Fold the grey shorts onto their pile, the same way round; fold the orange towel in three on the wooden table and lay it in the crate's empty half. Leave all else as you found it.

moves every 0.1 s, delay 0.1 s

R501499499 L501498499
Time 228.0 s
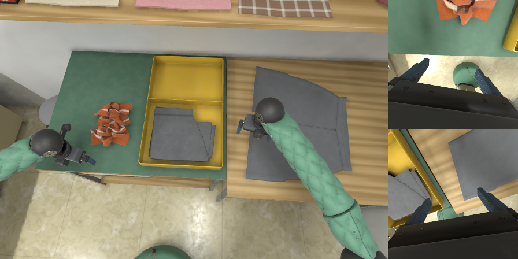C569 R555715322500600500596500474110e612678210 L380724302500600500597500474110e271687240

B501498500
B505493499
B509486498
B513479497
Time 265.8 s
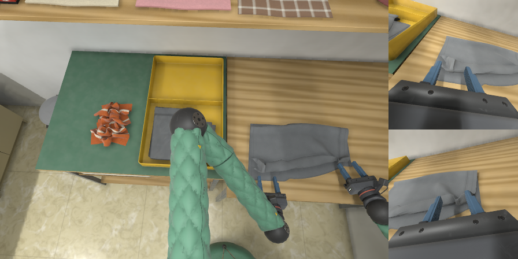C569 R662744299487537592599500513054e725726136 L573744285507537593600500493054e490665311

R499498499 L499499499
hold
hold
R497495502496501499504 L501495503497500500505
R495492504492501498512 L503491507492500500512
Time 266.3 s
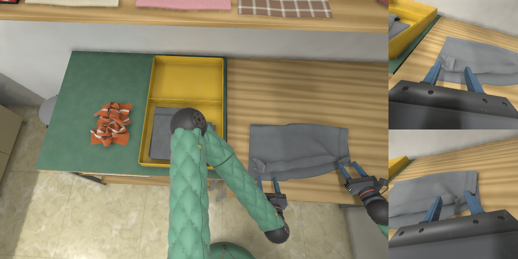C569 R662744299488538592599500513054e725726136 L573744285507538592600500493054e490665311

R493489507488500498500 L504489512488500501500
R492489508486500498507 L506488514486500501508
R492489509484501498500 L507488515484500501500
R492491509483501498508 L507490515483500501507
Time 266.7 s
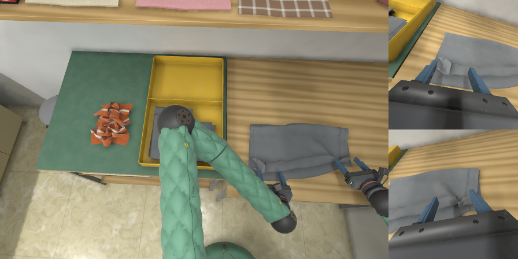C569 R660740302489552585599500512073e728720146 L575740290506552585600500493074e481659311

R491493510484500497500 L507492516484500500500e479484496
R492494509484500497507 L507494516484500500506e482487496
R492496510484501498500 L507496517484499501500e484491497
R491498511484501498505 L507498517484499500505
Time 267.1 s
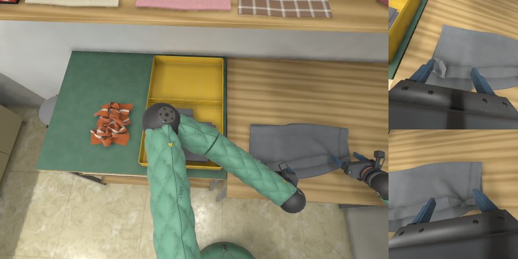C569 R657738307493574567599500511088e728715163 L579737298504574568600500494087e471653309

R490501512483500498500 L507501519484499500500
R490501513484500498506 L507503521484500500505
R490503513484500497500 L508505522484500500500e496504499
R491505513484500497506 L508507521484499500504e500505500
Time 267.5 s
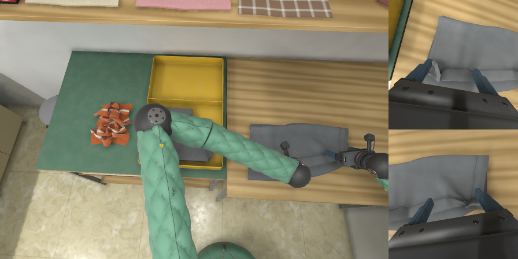C569 R653739313495588547599500511099e723712180 L583738307503588547600500495097e465652308

R491507512484500498500 L507509519484499500500e500508501
R492509510485500498504 L506511515485499500504
R494511507486500498500 L504514510486499500500
R495516503486500498500 L502519506486499500500
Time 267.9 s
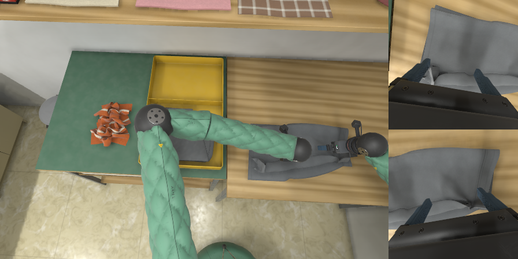C569 R649743318497597525599500511109e716709196 L587743315501597525600500497105e465654308

R497522502489500498500 L502524504489500500500
R498529501492500499500 L502530501492500500500e509522502
R499528500495500499500 L500529499495500500500e511518502
R499522499496500499500 L500521499496500500500e507517501
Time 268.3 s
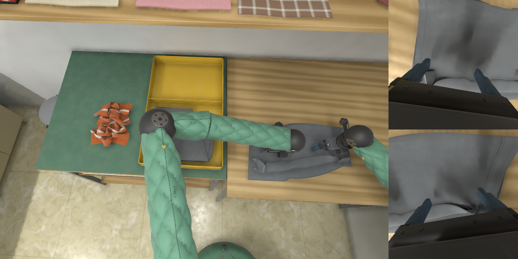C569 R648753319499599510599500511109e711711204 L588753317501599511600500497105e466662309

R500511499 L500510499e507511501
Le506505501
hold
hold
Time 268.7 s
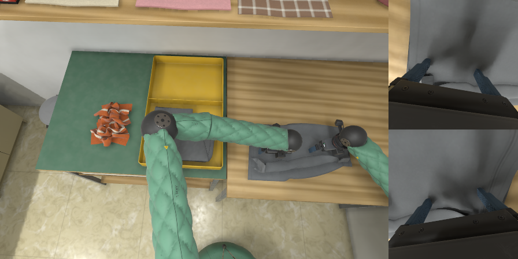C569 R648759320500600507599499511109e709713205 L588760317500600507600500497105e467665309

hold
hold
L500499499
R500499499
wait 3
R500499496 L500499496
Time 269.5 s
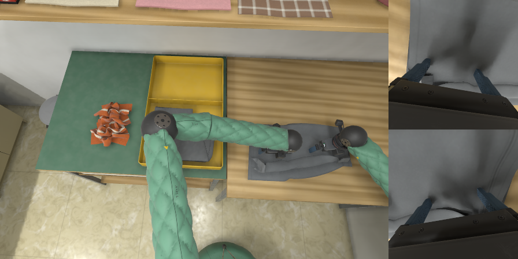C569 R648759320500600507599499511109e709713205 L588760317500600507600500497105e467665309

R500500493 L500499493
R501500489500501501500 L500499489
R502498486 L499499486
R502498485 L499499485
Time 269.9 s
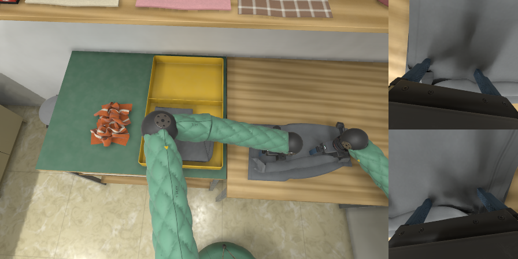C569 R649760316499600507599500510109e710713203 L588760313501600507600500497105e467665309

R501498486 L499499485
R501499486 L499499485
R501499486 L499499485
R501499485 L499498485
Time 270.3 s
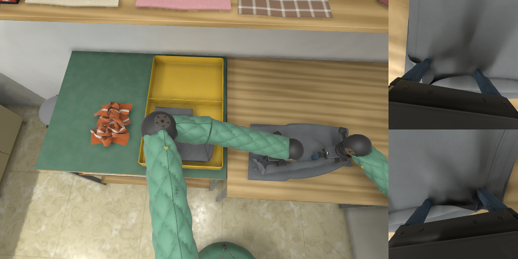C569 R650760311499600507599500510109e713713198 L587760308500600507600500497105e467666309

R501499485 L498498486e506499501
R501499486 L498499487e505499501
R501498489 L499499488e504503501
R500498492 L499499491e503505500
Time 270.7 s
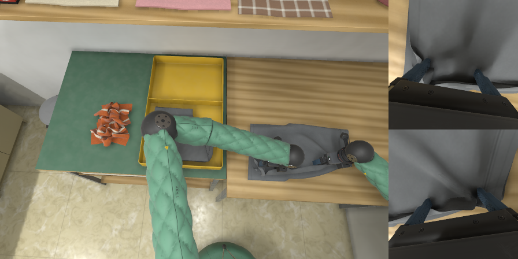C569 R650760304499600507599500511109e716713193 L587760301500600507600500497105e467665309

R500499494e498503499 L499498494
R500498496 L499498496
hold
hold
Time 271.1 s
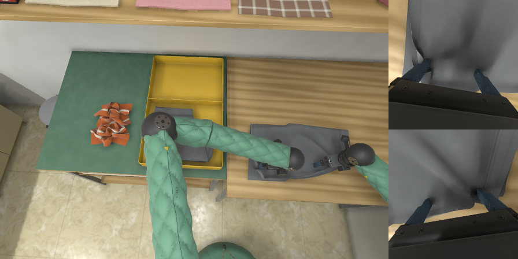C569 R650760302499600507599500511109e717714191 L587760299500600507600500497105e467666309

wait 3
R499498499
hold
hold
R500498499 L497498496
R501498499 L495498493
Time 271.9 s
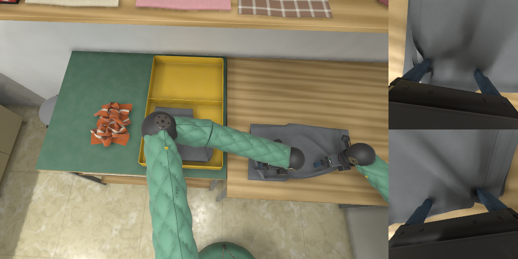C569 R650760302499600507599500511109e717714191 L587760299500600507600500497105e467666309

R503497498 L493498490
R504497497 L491498489
R505497497 L490498488e497500499
R505498498 L490499488
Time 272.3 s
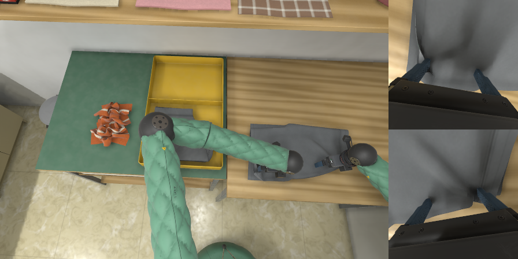C569 R652759302499600507599500511109e718714190 L585760296501600507600500497105e465666308

R505498498 L491499488
R505498497 L491499487
R506498496 L490498487
R507498496 L489498486
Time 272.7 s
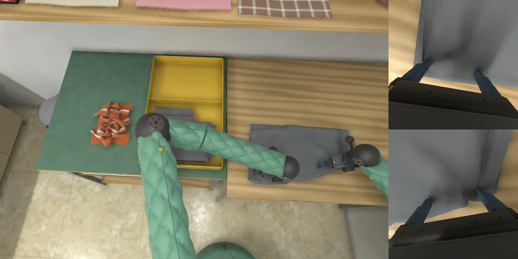C569 R654759301499600507599500511109e719713188 L581760291501600507600500497105e462666307

R507498496 L490499487
R507498496 L490499487
R507498496 L490498488e496499499
R507498495 L491498488
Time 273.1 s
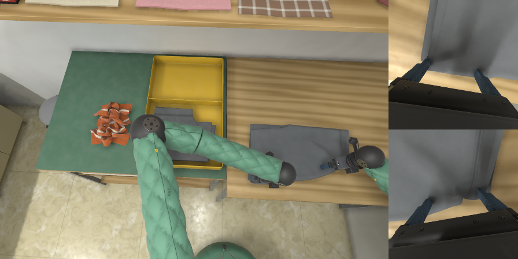C569 R657759299499600507599500511109e721712186 L576759285501600507600500497105e458667306

R508496495 L492497489
R507494495 L493495491
R505491496 L495491493
R504489496500499499500 L496490494
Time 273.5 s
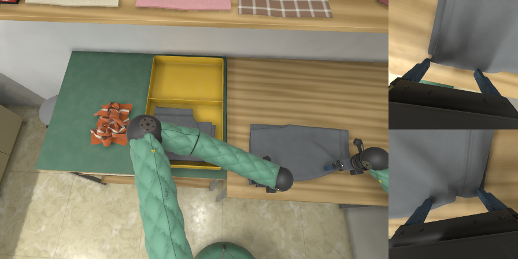C569 R661758297499600507599500510109e723711183 L572758280501600507600500497105e456666306

R504489497 L497491495
R503491498500500500500 L498492496
L499495498
R500497499
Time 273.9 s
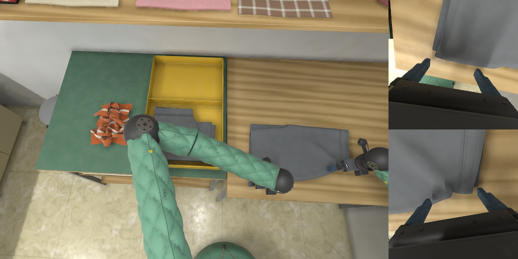C569 R663754296499600507599500511109e724709182 L571755278501600507600500497105e454664305

hold
hold
R498496499500504500500 L499496502500504500500
R496493499500509500500 L499492506499508500500
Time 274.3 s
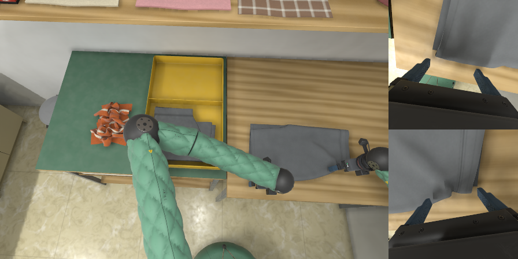C569 R663754296499600507599500510109e724709182 L571754278500600507600500496105e454664305

R495490498499513500500 L499489510499512501500
R494489498499516500496 L499489512499515501497e499490500
R494488499499518500500e493505509 L499488513499517500500e498489499
R494488498499518501495 L500488514499517500500
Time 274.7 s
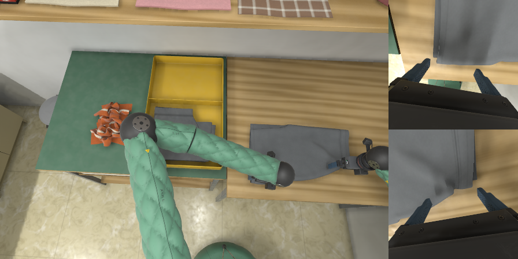C569 R662750296500600506600500492109e723709183 L571751283500600505598501480105e453660305

R493490498498517501500 L500489514499516501500
R494489499498517500500 L501488514499516501500
R493490498499517500500 L501490514499516501500
R493491498499518500497 L501491514498516501500
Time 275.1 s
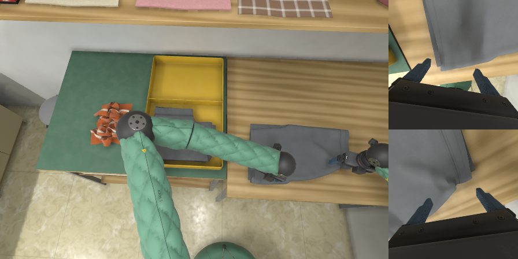C569 R659746295501600503593500462104e722710186 L572746290501600503588501452102e451656304

R493493498498517500500 L502492513498516500497e504495501
R493493498498517501500 L503493515499516500500
R493495498499517501500e497498508 L503494514499516501500
R494496498499518500497e500491508 L503495515499517501500
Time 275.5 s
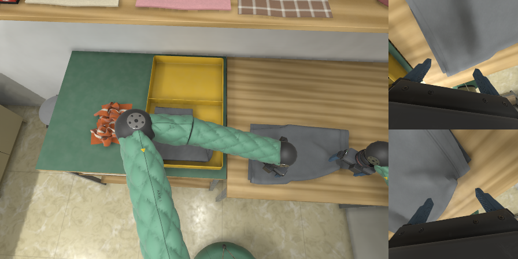C569 R656743295501600501581500442101e720711188 L573743296501600501576500435101e452653304

R494496498500518500500e499495506 L504497515500517500500
R493497497500517500500 L504498515501516500500
R493497497500517500500 L504498515500516500500
R493497498500517500500e497500506 L505497516500517500497
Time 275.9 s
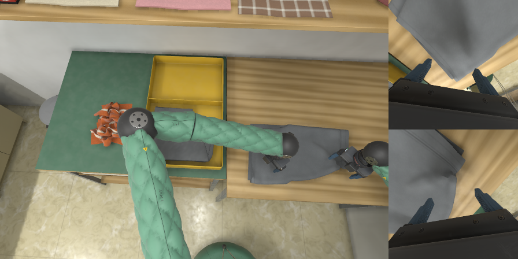C569 R653742294501600500560500420098e720709189 L575742304500600500554500416099e453652305

R493498498500518500500e498498506 L506498516500517500500
R493498498500518500497e497500506 L506498517500517500500
R493498497500517500500e498497506 L507498517500517500500
R493497497500517500500e500491507 L507497516501516499500
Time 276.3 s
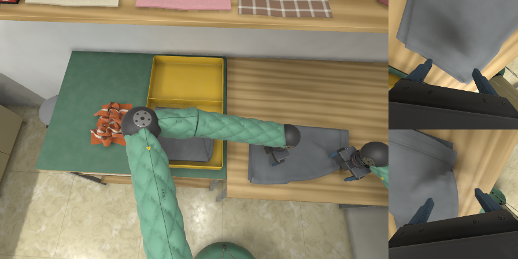C569 R650742294500600500536500407098e720708191 L578742311500600499530500404096e456652306

R493497498500518500495e499495506 L507498517501517499500
R492498498500517500500 L507498517500517500496
R492498498500517500500 L508498516500516500500
R492498497500517500500 L508498516501516500500
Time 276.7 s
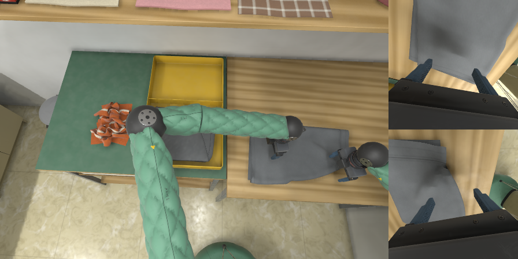C569 R647742293501600499510499401093e720706192 L582741319500600499504499400093e459652307

R491498497500518500500 L508498516501517500500e515502504
R491498497500518500497e496500507 L508498515500517500500e516502503
R491499498500518500500e497499507 L508498514500517500500e516504504
R492498498501517500500 L508498513500516500497e516506504
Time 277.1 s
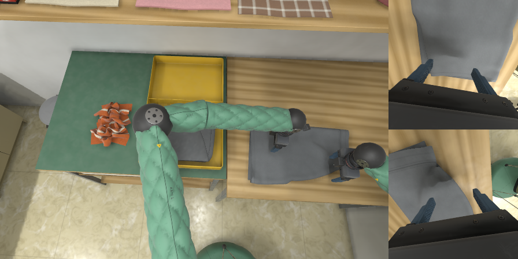C569 R644741292500600499486499401090e719707193 L585741326500600500481500402092e464652308

R490498498500517500500 L508498513501517500500e516506504
R490498498500517500500e495501508 L508499512501517499500e515505503
R490500498500518500500e496502508 L510499511500517499500
R490499498500518500497e495504508 L511499511500516500500
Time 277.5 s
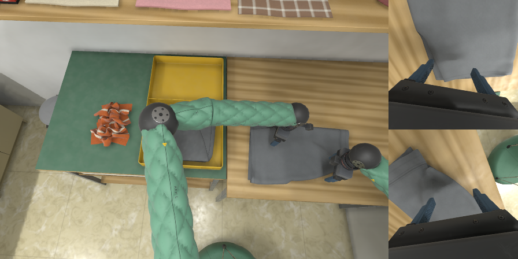C569 R640742292500600500457500410090e718707195 L589742332500600500454500411089e468653309

R488498498500517500500e496498509 L513498511501517500500
R488499497500517500500e498492509 L514500509500517500497
R487500498500517500497e496497509 L515500508500517500500
R487501498500517500500 L516500508500517500500
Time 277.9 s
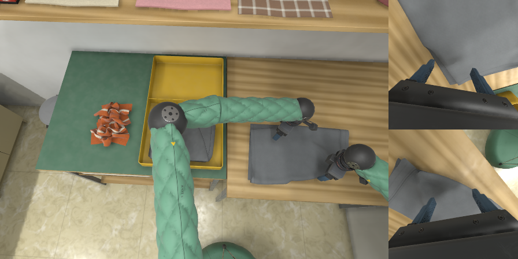C569 R635742291500600499434500425086e717706198 L596742337500600499432499427086e475654310

R486501498500518500500 L517501508501517500500
R487500498500518500500 L517501508501516499500
R486502498500518500500 L518502507500517499500
R486502499500517500497e493502509 L518502507500517500497e527508502
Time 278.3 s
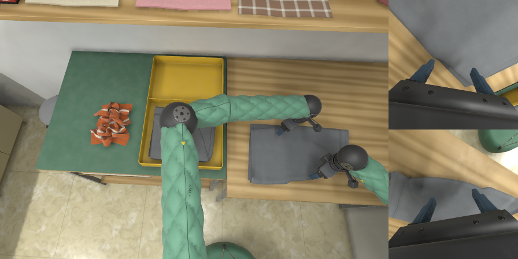C569 R629743291500600499416499446086e714708200 L603743341500600500416500446086e483656311

R486502499500517500500e493501509 L519502505501517500500e528507502
R487502499501518500500e491506508 L518502505501517500500e526509501
R486504498501518500500 L516503504500517500497e524512501
R486504499500517500500 L515504504500517499500e523511501
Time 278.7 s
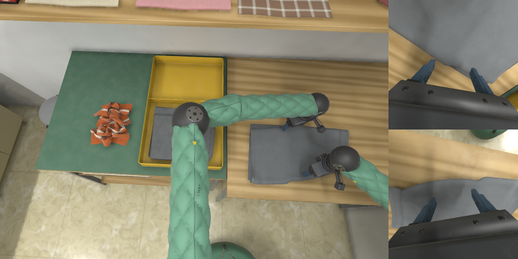C569 R624745291500600500405500470083e712710203 L612745344500600500404500471082e492657311

R486506499500517500500e493502509 L515507503500517499500
R488510499500517500500e496495509 L513510503500516500500
R490516500500516500500e495501506 L512516502501515500500
R491522500500514500500 L510521501501514500500
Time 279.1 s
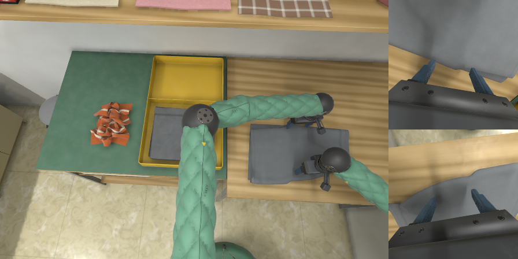C569 R618749291500600500400500496083e710710206 L618749345500600499400500496082e499660311

R492521499500510500500 L507520500500511500500
R494515499500507500500 L504515500500507499500
R496507499500504500500 L501507500500504499500
L500501499
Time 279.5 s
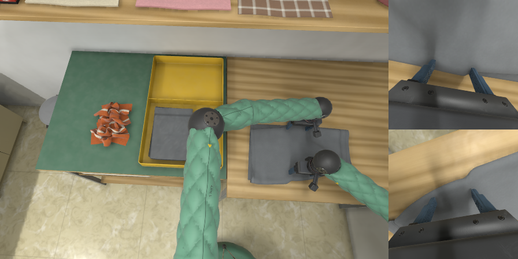C569 R616758291499600499401500511083e707715206 L621758346500600499401500511082e504666311

L500498499501500500500
hold
R500499500 L499498499
hold
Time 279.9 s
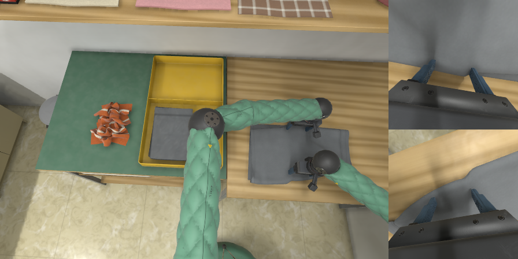C569 R615757291500600499401500511083e707715206 L622758346500600500401500511082e504666311

hold
hold
L498498499
hold
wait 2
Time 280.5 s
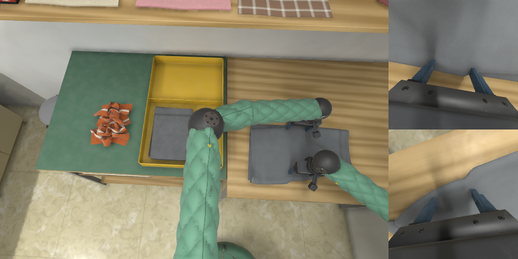C569 R616758291500600499401500511083e707715206 L621757345500600500401500511082e504666311

R499500500 L499500499
R499501501 L499501498
R499503502 L499503498
R498504503501500499500 L499504498
R498503502 L499503498
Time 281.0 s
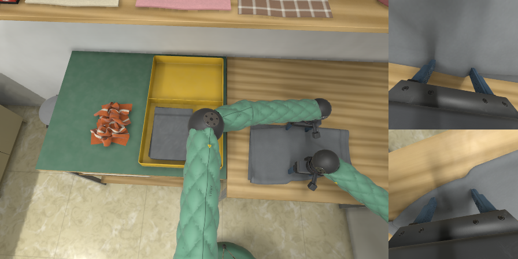C569 R616759292500600499401500511083e707716206 L621759345500600500401500511082e504667311

R499501501 L499502497
hold
hold
L498502499
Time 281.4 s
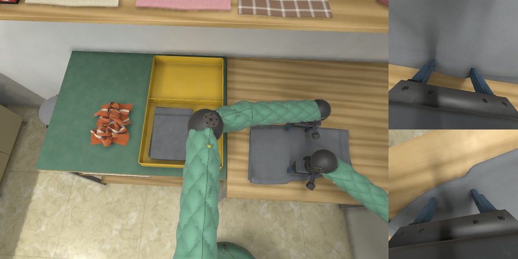C569 R615760292500600500401500511083e706716206 L622759345501600500401501511082e504667311

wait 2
R499500500
R499501500
R499502499
R499502499500500500497
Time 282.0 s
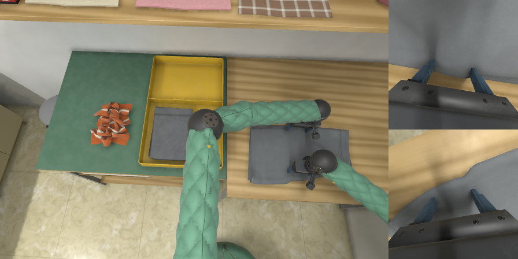C569 R615760293500600500401500511083e706716206 L622759345501600500401501511082e504668311

R499502499500500500496 L498502499
R499502499500500500490
hold
R500502499 L498502500499500501490
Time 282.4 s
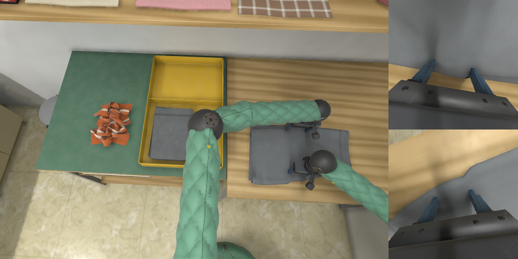C569 R615761293500600500401500511072e706717206 L622759345501600500401501511082e504668311

hold
hold
hold
R500502499500500500490 L499500499501500501490
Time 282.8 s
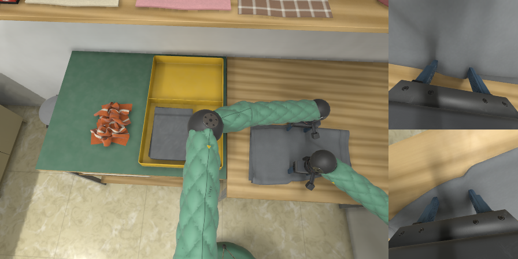C569 R615761293500600500401500511072e706717206 L622760345501600499401501511072e504668311

R499501499500500500490 L499499499501500501490
R499501499500500500490 L499500499
R500502499 L499501499
R500502499500500500490 L499502499500500500490
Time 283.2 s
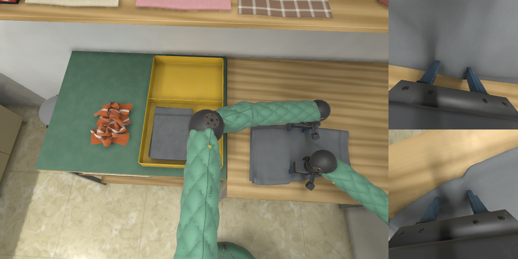C569 R615761293500600500401500511062e706717206 L621761345500600500401500511062e504668311

R499502499500500499490 L499501499500500500490
L499501499
R499502499500500500503
R499502499500500500490 L499502499500500500490
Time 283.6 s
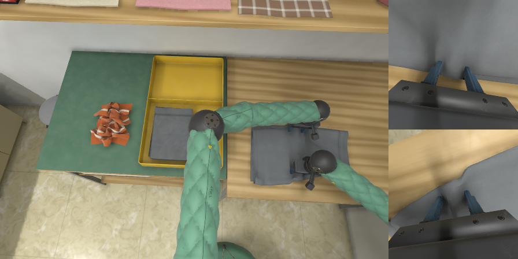C569 R615761293500600500401500511053e706717206 L621761345500600500401500511053e505669311

R499502499500500500490 L499502499500500500490
R499502499500500500490 L499502499499500500490
hold
R500502499500500500490 L499502499500500500490
